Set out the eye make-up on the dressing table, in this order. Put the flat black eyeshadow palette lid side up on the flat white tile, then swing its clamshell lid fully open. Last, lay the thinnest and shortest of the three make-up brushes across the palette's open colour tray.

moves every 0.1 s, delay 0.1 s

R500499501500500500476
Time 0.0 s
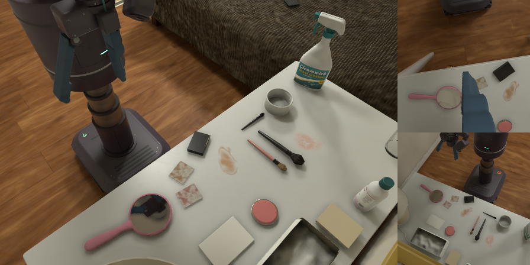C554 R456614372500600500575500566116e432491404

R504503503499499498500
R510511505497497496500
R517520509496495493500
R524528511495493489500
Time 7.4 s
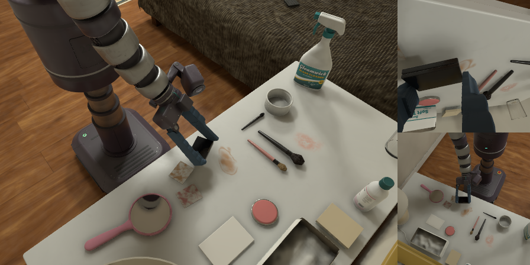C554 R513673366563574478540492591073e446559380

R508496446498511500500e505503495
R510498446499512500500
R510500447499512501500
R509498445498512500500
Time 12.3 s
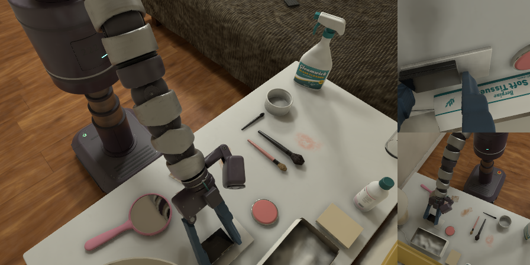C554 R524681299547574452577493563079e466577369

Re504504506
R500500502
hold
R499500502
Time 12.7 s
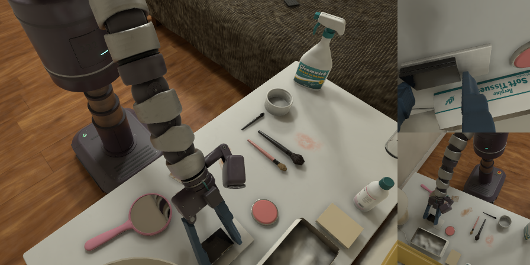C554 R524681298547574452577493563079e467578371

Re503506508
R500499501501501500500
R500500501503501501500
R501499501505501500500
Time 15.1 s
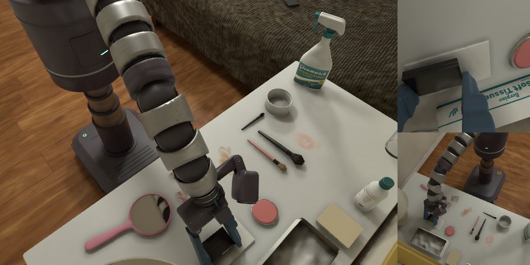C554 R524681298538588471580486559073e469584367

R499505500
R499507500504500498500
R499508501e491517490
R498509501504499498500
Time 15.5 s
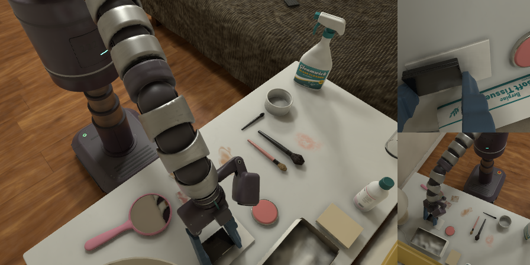C554 R524681298537589472580485558073e469587366

R500507501504500497500
R500506501503500497500
R501502502501500498500
R501499502500500498500
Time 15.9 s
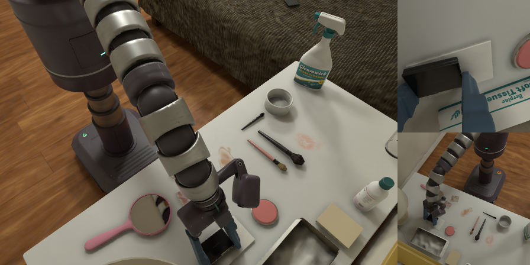C554 R523682298536589473580485558073e469587365

R501497502499500498500
R501496502498500499510
R500496502499500500509
hold
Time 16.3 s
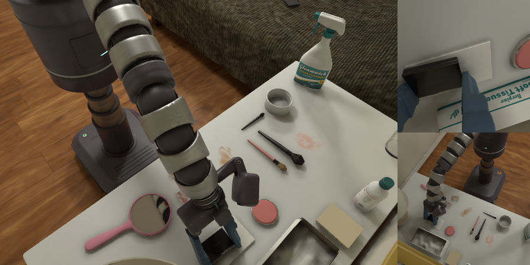C554 R524682298537589472580486558075e469584366

hold
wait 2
R500498501
hold
R500497501
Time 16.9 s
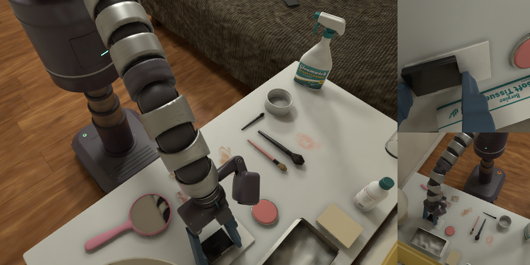C554 R524682298537589472580486558082e469583366

R500497501
hold
hold
R500498500497500498497
R500499500495501497500
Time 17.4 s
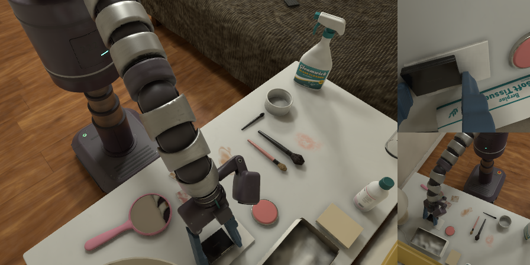C554 R524681298537589472580486558082e469583366

R499499501494502497500
R498499500493502496500
R498499499493502496500
R498498500495502498500
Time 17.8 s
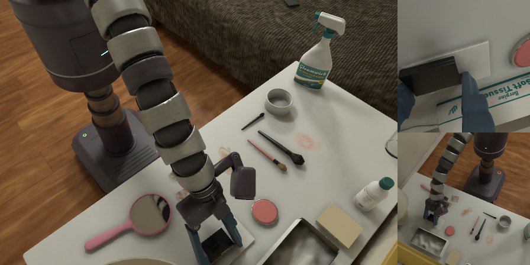C554 R524682298541584463580487558079e468579367

Re504505508
R499498501
hold
R499499501
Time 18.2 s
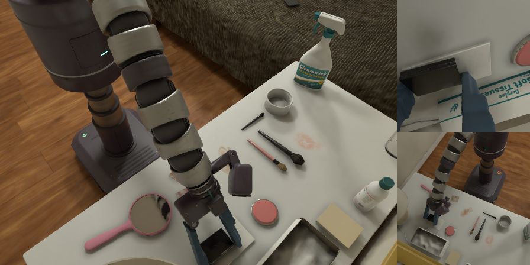C554 R524682298542581459581487557079e468579369

R500499501500500500479
hold
hold
hold
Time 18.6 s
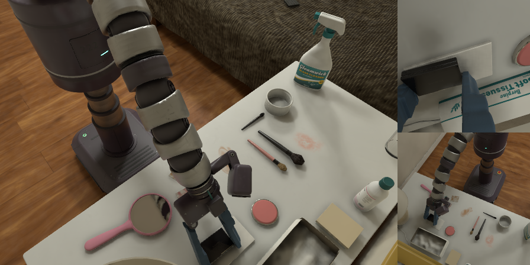C554 R524682297541581459581488557073e469579369

R499498501
hold
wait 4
R498498501
hold
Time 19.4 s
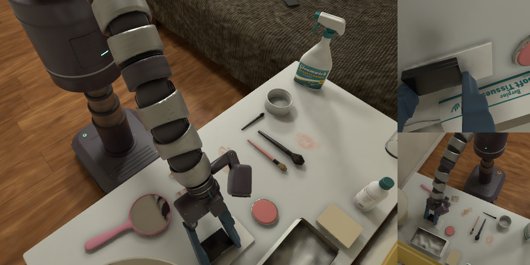C554 R524682297541581459581488557073e469579369

hold
hold
R501498500504499501500
R501497499508499504500
R500498498509500504500
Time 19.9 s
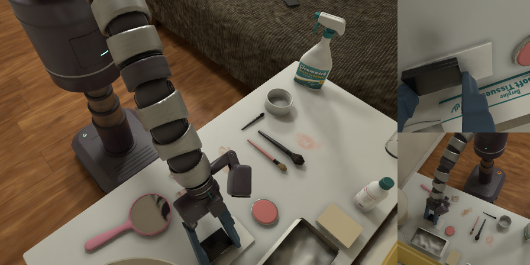C554 R523682297541582460581487557073e469579368

R499498500507501503500
R499498501504500502500
hold
hold
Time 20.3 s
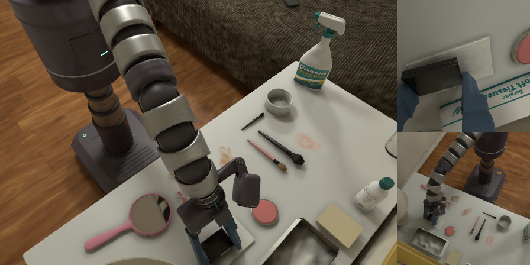C554 R523681297536589471582485555073e470586368

hold
hold
hold
R499498499
hold
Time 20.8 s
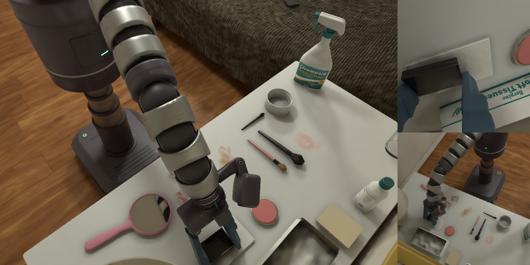C554 R523681297536589471582485555073e470586368

hold
hold
R500500500501500499500
R499502499502500499500e494511492
R498504499503500499500e492513491
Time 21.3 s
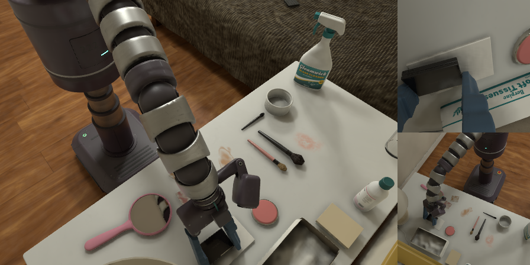C554 R523681297536589471582485555073e470587367

R498505500504500498500e490516490
hold
hold
R499506502
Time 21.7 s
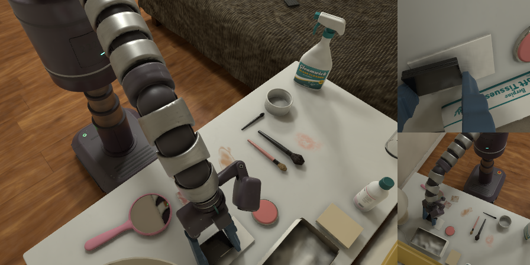C554 R523681296535589472582484554073e468588365

hold
hold
R498508502
R497509501
R497510501503499498500
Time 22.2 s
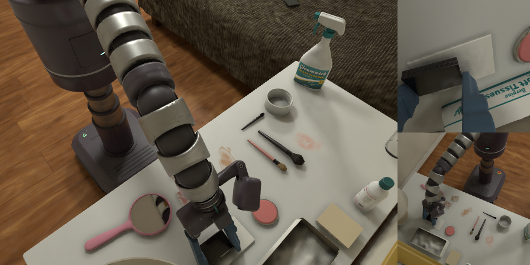C554 R523681296535589472582484554073e469588365

R497512501e489516491
R497513501504499497500e486514489
R496513501e485517489
R497511501
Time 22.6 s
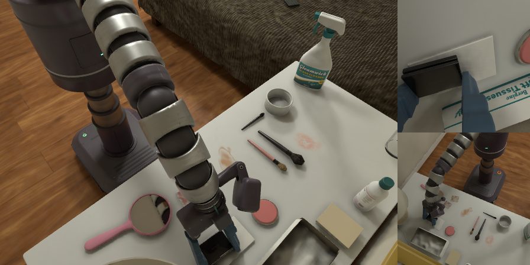C554 R523682296535590473582485555073e468589364

hold
hold
R498507501502499497500
R498503501501499498500
R499500501500500499500
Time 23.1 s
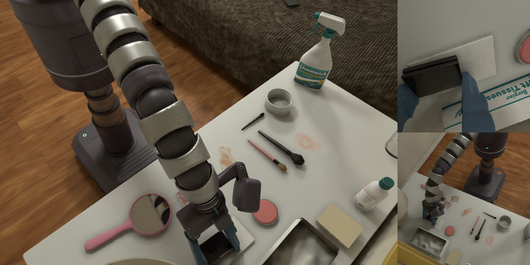C554 R523682296535590473582484555073e467588364

R499498501499500500511
R499497501e502501504
Re500503501
hold
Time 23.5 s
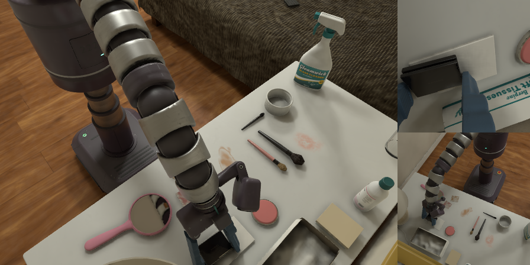C554 R523682296535589472582485555084e468586364

hold
hold
hold
hold
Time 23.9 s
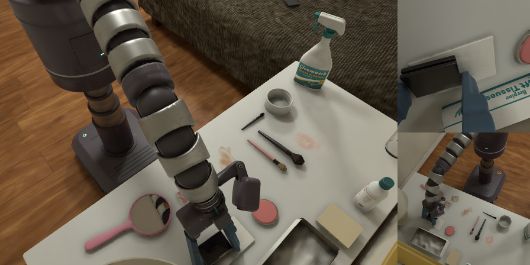C554 R523682296535589472582485555084e468586364

R499498502496500498506e503493506
R499497503493501496500
R500497505492501495500
R500495502491501496500
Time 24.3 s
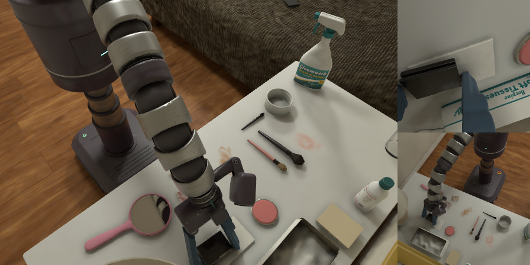C554 R523682296539586466582485556090e468582366

R502496504492500496500
R506493504492500495500
R495497501493501498500
R492498498494501499500
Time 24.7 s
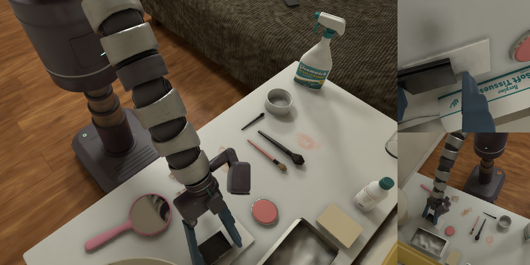C554 R524681298543578455581487557090e466576367

R497496498495501498500
R497498504496500497500
R496500506496500497500
R496499503496500498500
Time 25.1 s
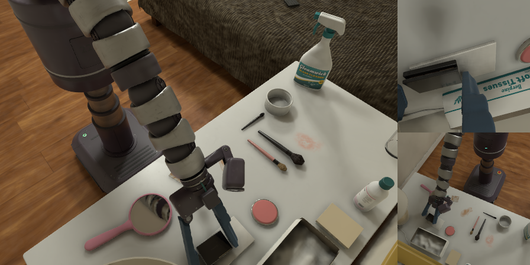C554 R522680297543575449582490556090e461577367

R499498502496500497500
R499497502495500497500
R498498505492500495500
R498497506488500494500
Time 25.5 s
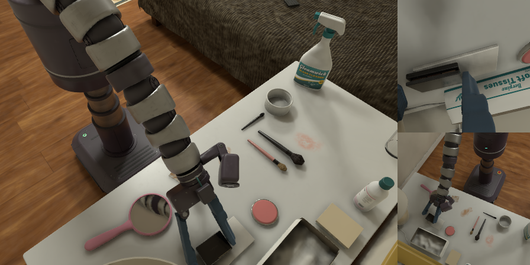C554 R521680298546568443582492556090e456581370

R499494503488500493500
R498493500490501494500
R498495500494500496500e488515503
R499497501
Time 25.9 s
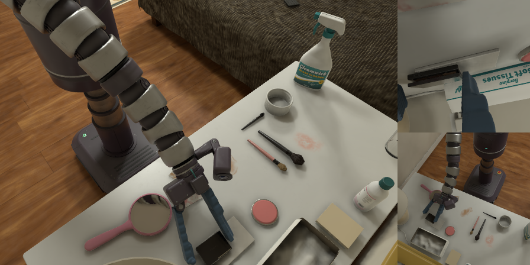C554 R520679299549557434583494556090e446592375

hold
R500499501500500499477
hold
hold
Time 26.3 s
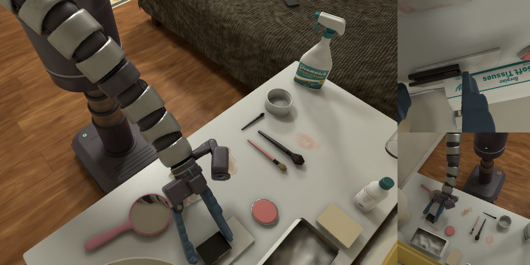C554 R519679299550554433582494556077e444593375

R499498501
hold
R500498501501499502492
R500497502504496504500
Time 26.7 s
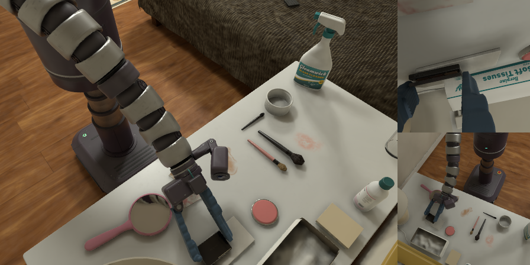C554 R519679299550555433582494557073e444593375

R501496504506493505500
R502494506508490506500
R501495505508492507500
R503495505508496507500
